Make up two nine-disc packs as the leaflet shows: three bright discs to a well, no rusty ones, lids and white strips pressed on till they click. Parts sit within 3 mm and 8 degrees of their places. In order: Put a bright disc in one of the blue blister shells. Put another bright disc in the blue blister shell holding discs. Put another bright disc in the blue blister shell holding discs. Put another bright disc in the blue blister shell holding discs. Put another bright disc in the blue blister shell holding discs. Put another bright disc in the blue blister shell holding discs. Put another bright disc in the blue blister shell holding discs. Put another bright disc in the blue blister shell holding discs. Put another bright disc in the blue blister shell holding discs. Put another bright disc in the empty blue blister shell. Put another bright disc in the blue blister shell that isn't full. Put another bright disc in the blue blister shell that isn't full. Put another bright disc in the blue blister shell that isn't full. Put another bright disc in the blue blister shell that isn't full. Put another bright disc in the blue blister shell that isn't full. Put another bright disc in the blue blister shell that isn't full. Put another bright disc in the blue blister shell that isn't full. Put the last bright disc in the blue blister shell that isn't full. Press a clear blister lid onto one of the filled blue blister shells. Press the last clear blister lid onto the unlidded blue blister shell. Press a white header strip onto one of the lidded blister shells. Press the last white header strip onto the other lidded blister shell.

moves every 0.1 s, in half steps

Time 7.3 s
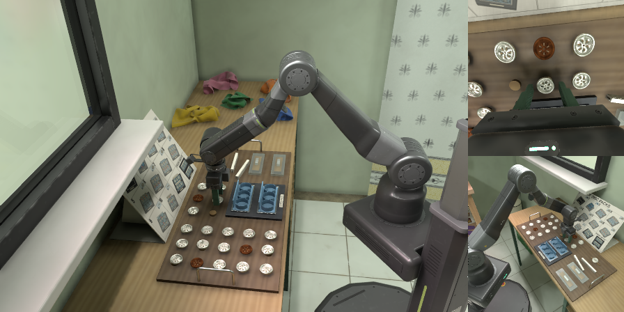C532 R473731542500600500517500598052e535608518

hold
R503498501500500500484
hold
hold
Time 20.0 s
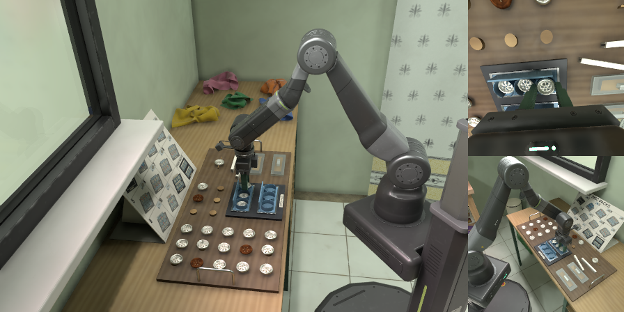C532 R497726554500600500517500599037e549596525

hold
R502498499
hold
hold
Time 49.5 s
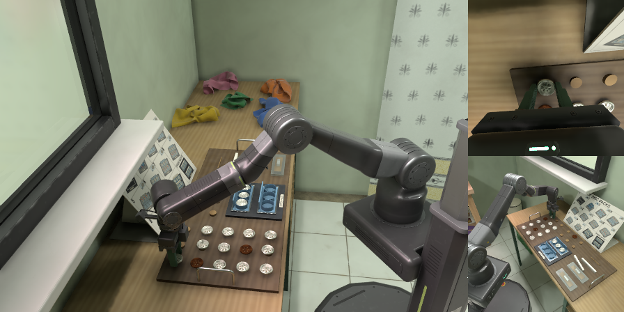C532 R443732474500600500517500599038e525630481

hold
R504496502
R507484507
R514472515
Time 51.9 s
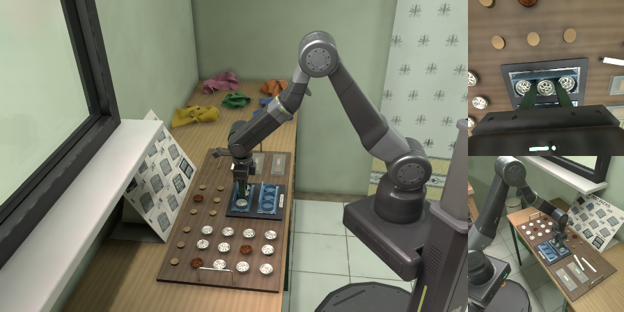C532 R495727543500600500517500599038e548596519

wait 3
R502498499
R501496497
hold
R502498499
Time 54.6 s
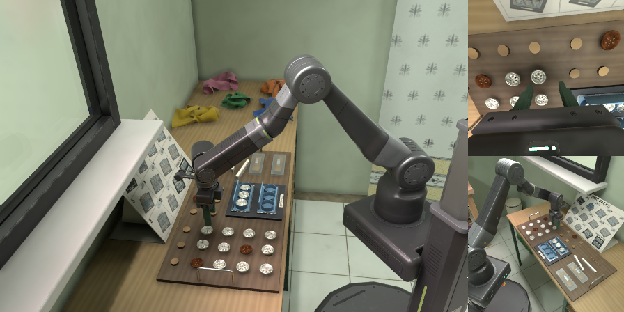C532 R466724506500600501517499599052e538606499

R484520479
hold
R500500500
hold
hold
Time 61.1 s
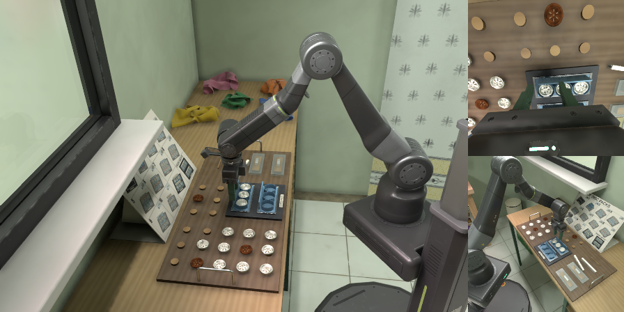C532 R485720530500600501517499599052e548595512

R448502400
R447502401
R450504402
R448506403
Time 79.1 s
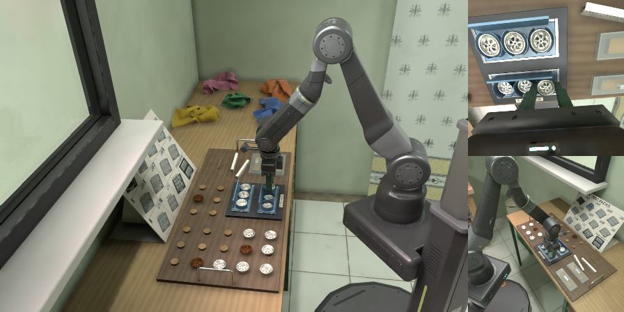C532 R518727550500600500517500599037e559589524

hold
R503498498
hold
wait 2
R502498499499500503515
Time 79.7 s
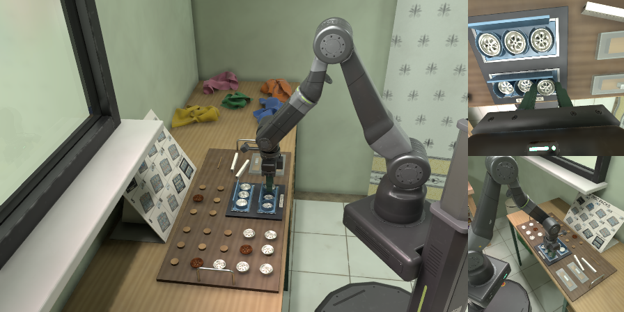C532 R519727550500600500517500599037e559589523

hold
R503498501500500500500
hold
R499492496
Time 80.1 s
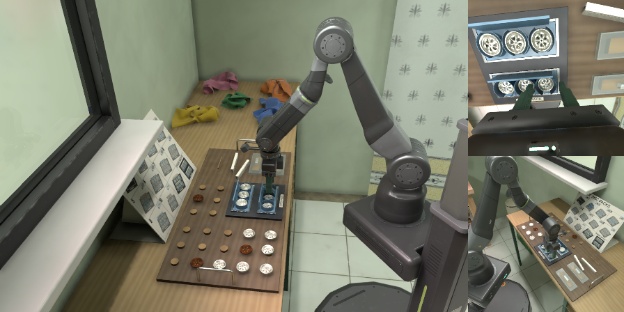C532 R519726550500600500517500599052e559589523

R498478489
R490470471
R479472447
R469478427
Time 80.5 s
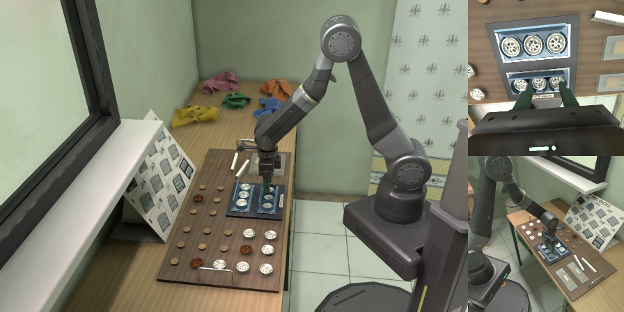C532 R515721542500600500517500599052e562586519

R461484415
R456490407
R452496402
R451498400
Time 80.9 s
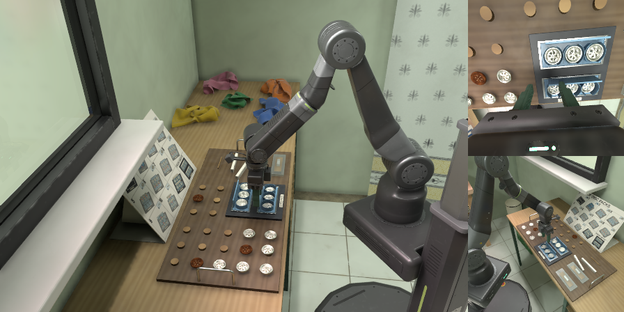C532 R505719521500600501517499599052e560587508

R448500400
R448502400
R450502402
R448502403
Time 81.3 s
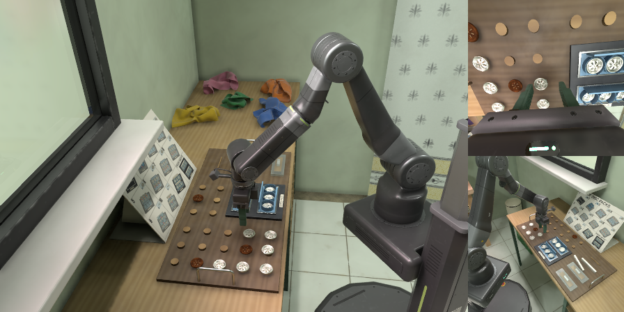C532 R493720500500600501517499599052e555591497

R448504403
R450506402
R450506406
R453510411
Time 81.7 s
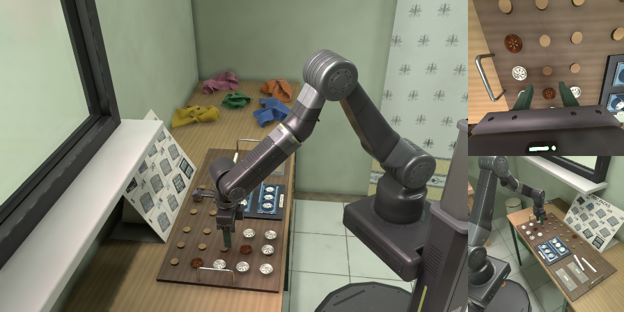C532 R482721479500600501517499599052e549598486

R457514420
R468518437
R478522459
R488520479
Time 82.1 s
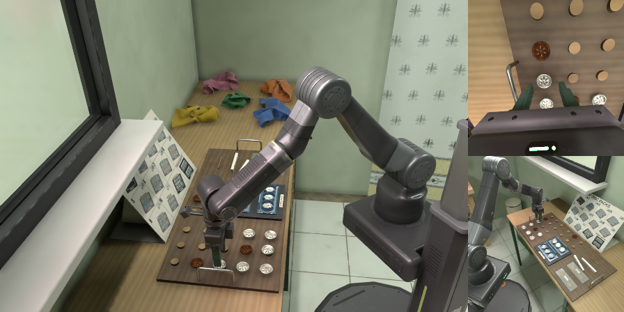C532 R475726466500600500517500599052e544605478

hold
hold
hold
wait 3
R499500503
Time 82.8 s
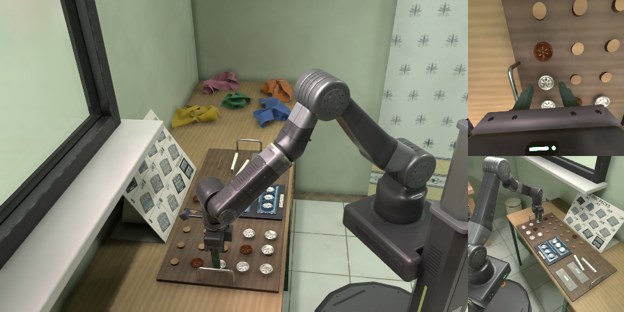C532 R475726466500600500517500599052e544606478

hold
R501498502
hold
R501500502
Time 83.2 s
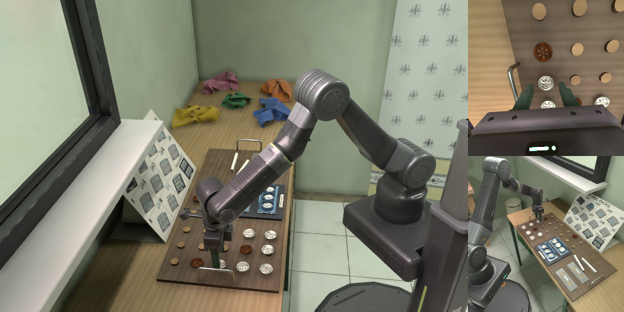C532 R475726466500600500517500599052e543606478

R501514502
R501528502
R503528501
R503518501
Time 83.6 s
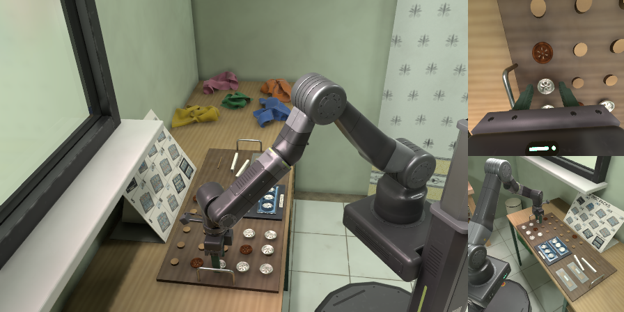C532 R475731466500600500517500599052e542608477

R501508502
R501502502
hold
R501498502500500500483
hold
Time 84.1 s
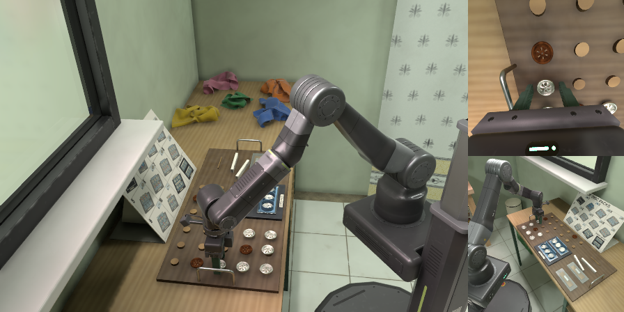C532 R475732466500600500517500599052e541609477

hold
hold
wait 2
R503496501
R507484507
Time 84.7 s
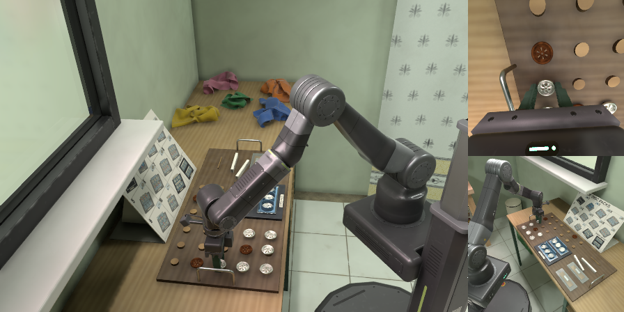C532 R475732466500600500517500599037e541609477

R513472516
R528468535
R545474554
R556478571
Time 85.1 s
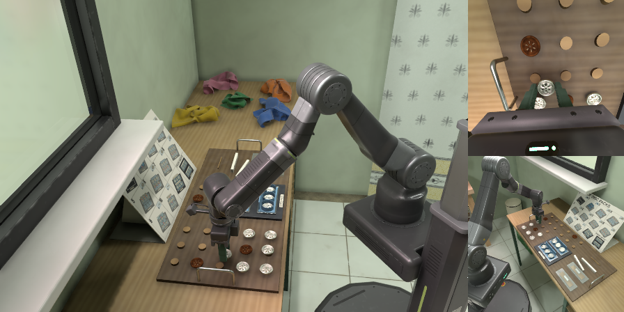C532 R481727473500600500517500599037e546602481

R563482578
R568484585
R570486588
R570486588
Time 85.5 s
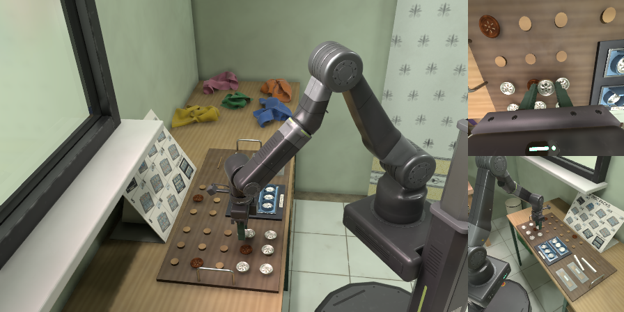C532 R495723491500600500517500599037e554593491

R568488589
R567490590
R563492588
R553496585
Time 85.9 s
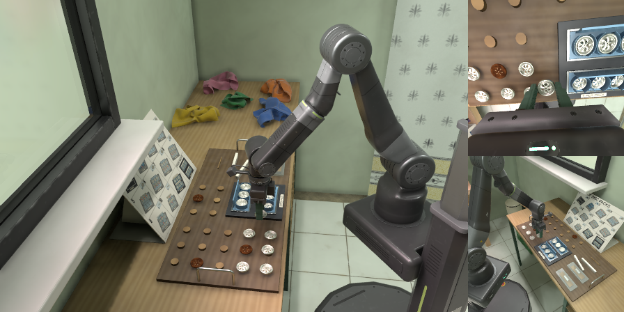C532 R509721510500600500517500599037e561586501

R544502581
R528512572
R513518561
R501522538
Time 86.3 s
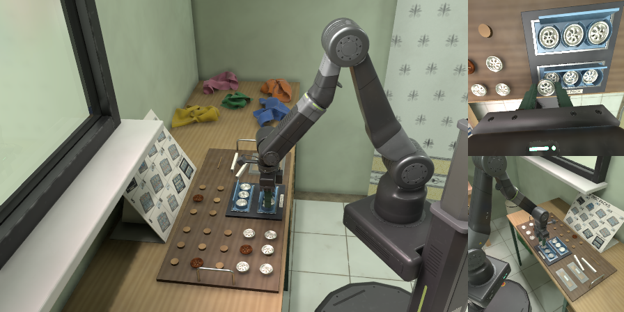C532 R515723526500600500517500599037e561586509

R498522518
R499514506
hold
R500498500
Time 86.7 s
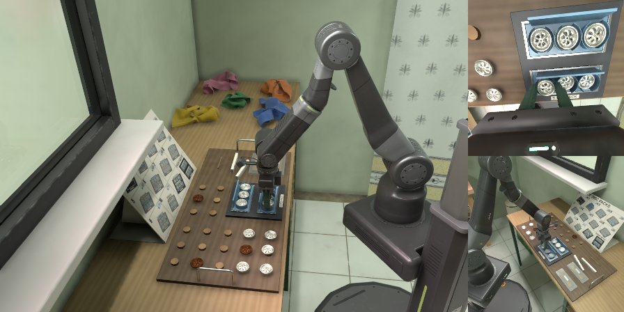C532 R515727528500600500517500599037e558588511

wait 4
R502498499
hold
hold
hold
R503500501500502500515
hold
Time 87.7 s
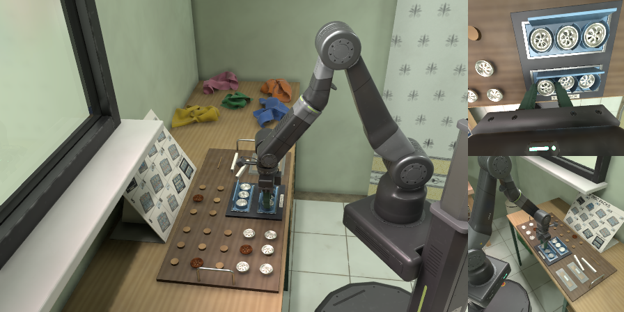C532 R515727528500600500518500598039e558588511

hold
hold
R499488496
R496472486
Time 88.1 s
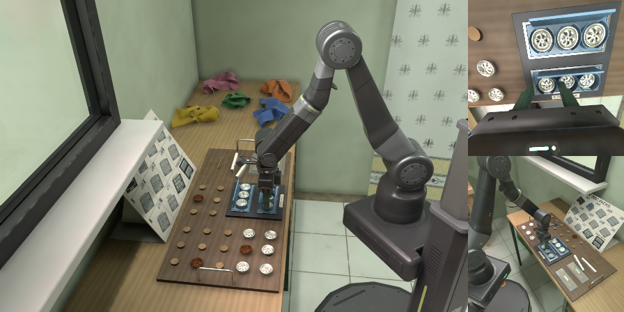C532 R514725527500600500518500598052e559588510

R486464468
R475472447
R463486429
R456498419
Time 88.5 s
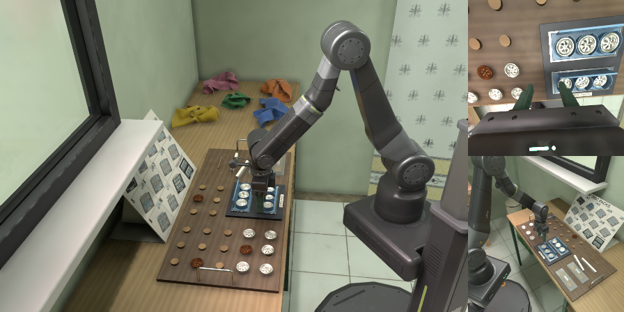C532 R508720515500600500518500598052e561586505

R455508417
R457516423
R465524439
R477528458
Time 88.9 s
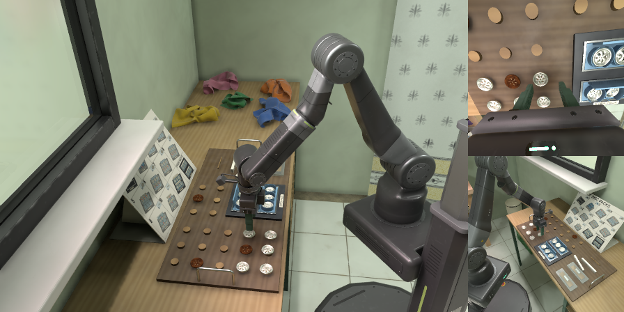C532 R499724500500600501518499598052e555591496

R487522477
hold
hold
hold
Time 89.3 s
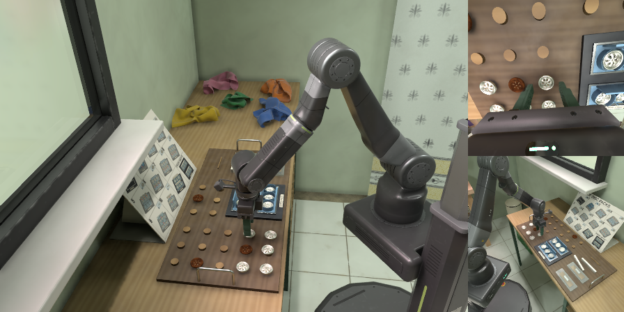C532 R498727498500600500518500598052e553593494

hold
R501514502
R501528502
R501528502
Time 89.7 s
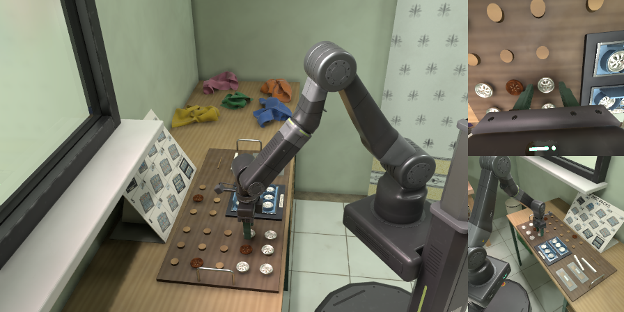C532 R498730498500600500518500598052e551595493

R502518499
R503508501
hold
hold
R500498500500500500483
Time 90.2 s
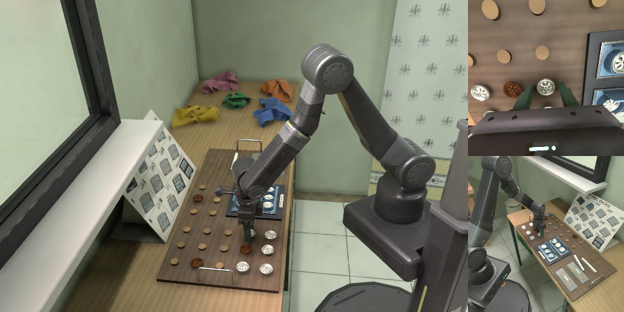C532 R498732498500600500518500598052e549596493

hold
hold
hold
hold
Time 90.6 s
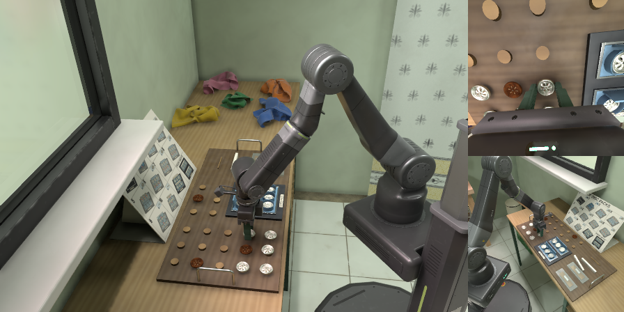C532 R498732498500600500518500598038e549596493

hold
R504496502
R508478512
R516458525
R532452548
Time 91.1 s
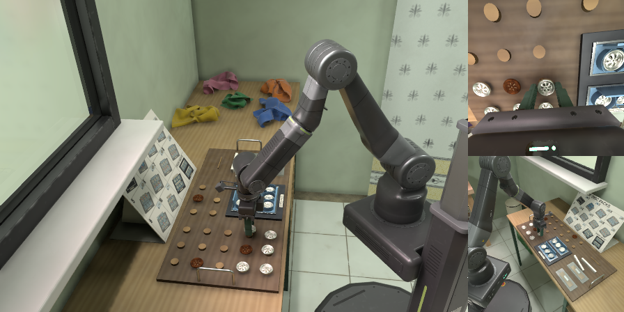C532 R499728500500600500518500598038e552593495

R547456572
R554466589
R555476595
R554490596
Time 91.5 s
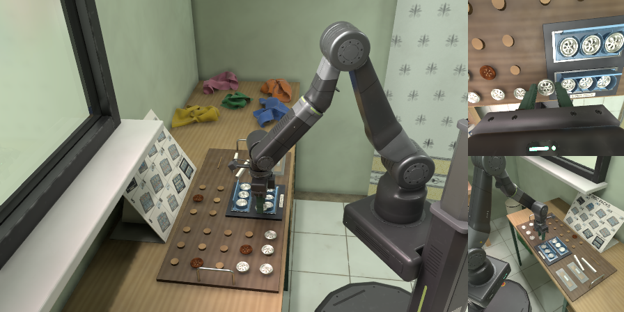C532 R510720518500600500518500598038e562586505

R548502595
R534516588
R518526574
R505528544
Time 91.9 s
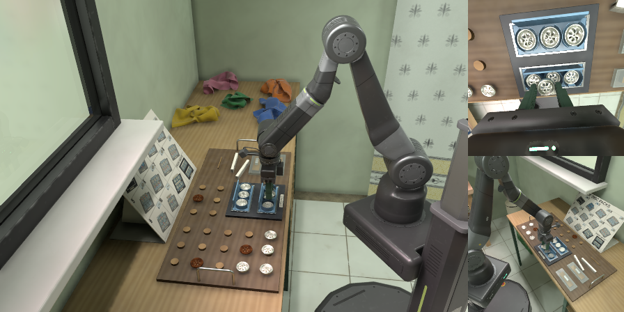C532 R517723536500600500518500598038e562586515

R499524520
R497514507
hold
hold
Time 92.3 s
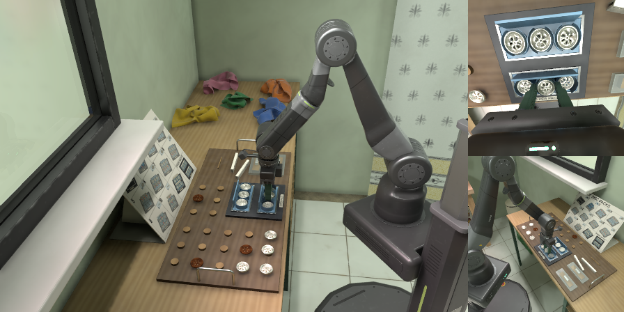C532 R517727539500600500518500598038e558588517

R502498499
R502498499500500500514
hold
hold
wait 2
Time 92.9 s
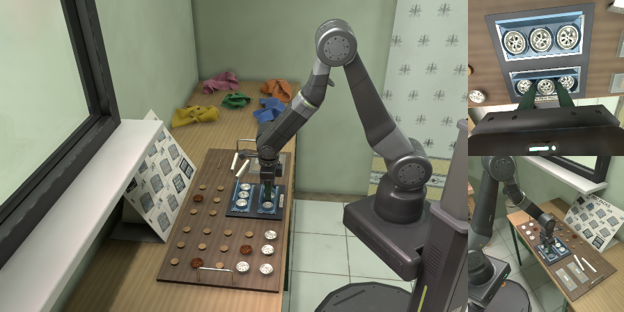C532 R517727539500600500518500598051e558588517

hold
R502496499
R500486493
R496476483
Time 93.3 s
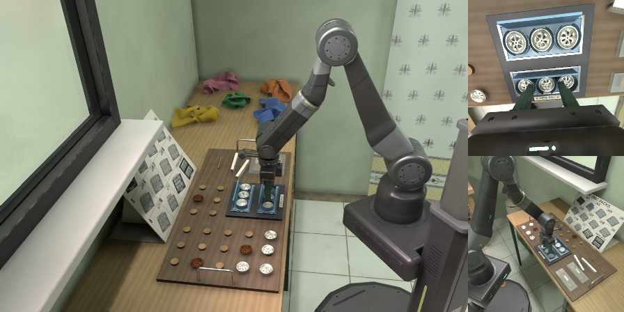C532 R517725538500600500518500598052e559588516

R489474462
R481480438
R478486419
R474490409
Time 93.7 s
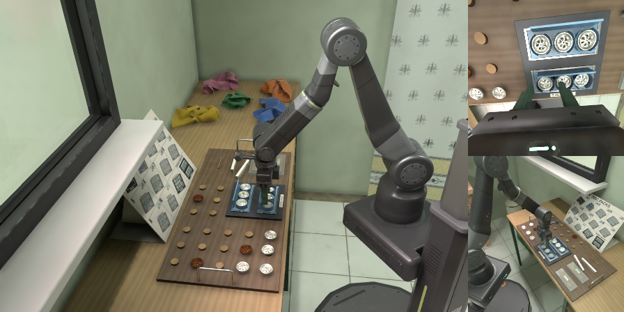C532 R513721526500600500518500598052e562586509

R471492402
R468494397
R467498395
R467500395
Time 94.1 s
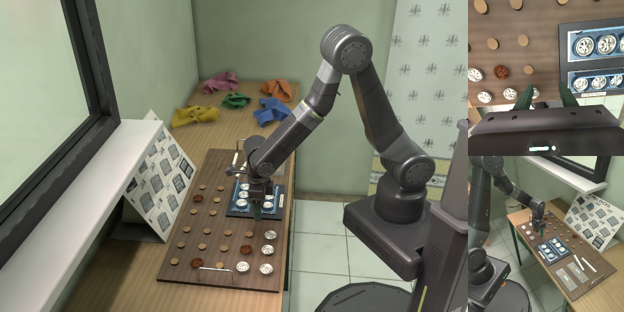C532 R506720504500600501518499598052e561587498

R467502395
R465502396
R467506399
R471508404
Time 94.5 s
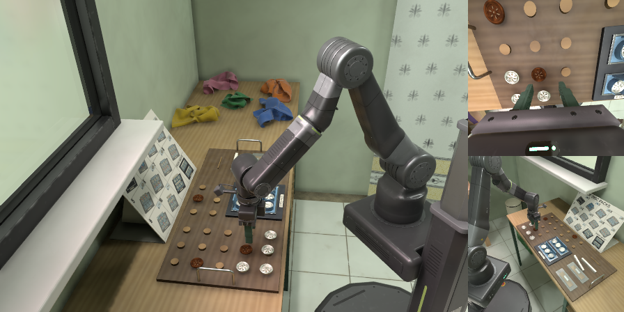C532 R498721481501600501518499598052e557591486

R473510415
R475514426
R482520447
R490524466
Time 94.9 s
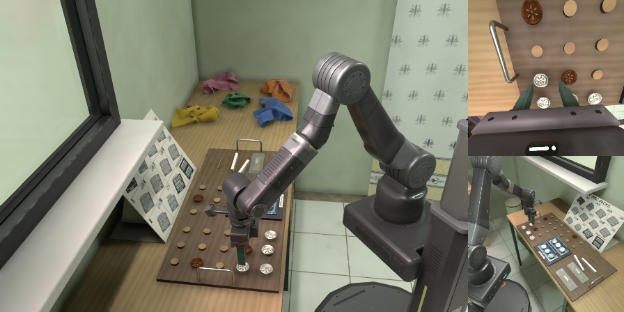C532 R493724465501600501518499598052e554597477

R496516486
hold
R501498502
hold
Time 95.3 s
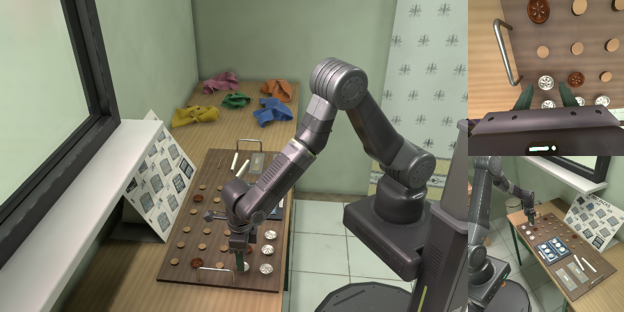C532 R492727463500600500518500598052e552599476

hold
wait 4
R499514503
R499528503
R501528502
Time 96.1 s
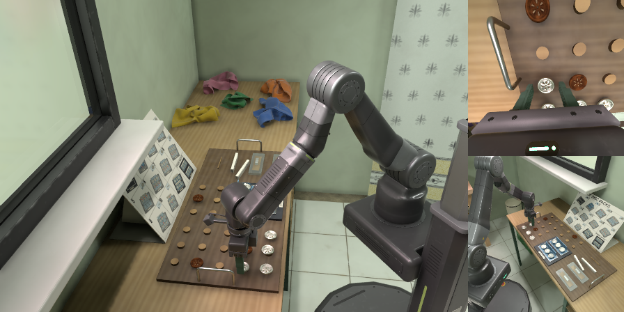C532 R492730463501600500518500598052e551600475

R503518501
R503508501
hold
hold
R501500502498500501484
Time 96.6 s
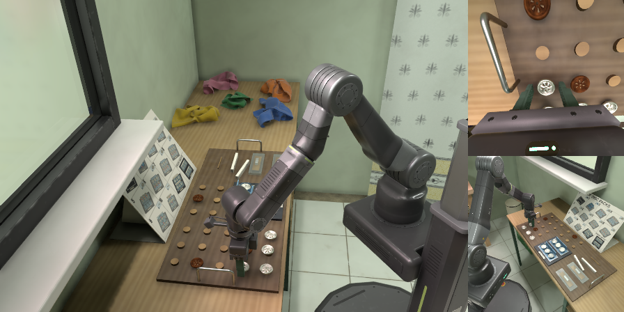C532 R492732463500600500518500598052e549602475

hold
hold
R501498502
hold
hold
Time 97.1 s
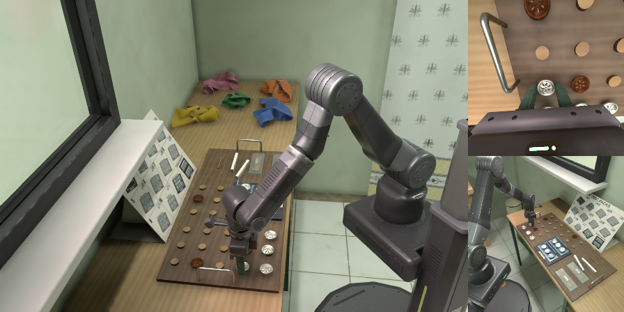C532 R492732463500600500518501598038e549602475

R503490508
R505474516
R512466533
R521468558
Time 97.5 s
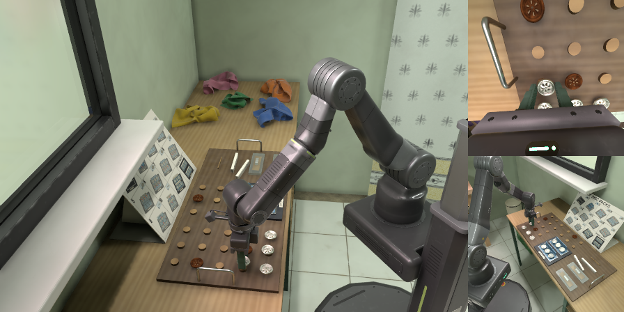C532 R493728467500600499518501598038e552598478

R529474581
R534478595
R537482603
R539484606
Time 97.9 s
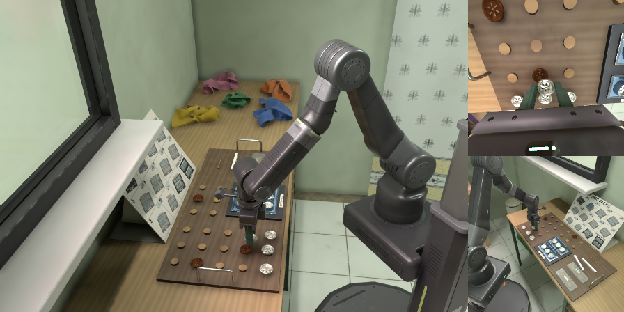C532 R500723486500600499518501598038e557591489

R539486606
R539488606503500501500
R539490606
R539490606
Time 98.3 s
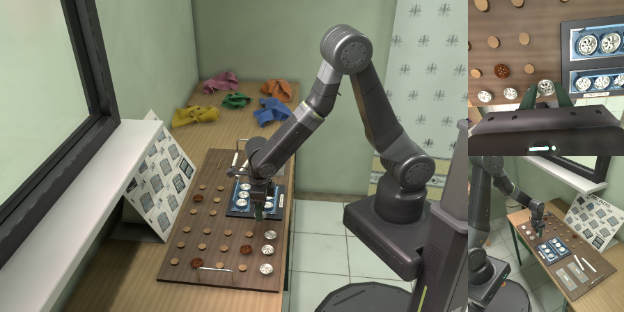C532 R508721509499600500517500598038e561586501

R538494609
R538498609
R533502605
R528506601
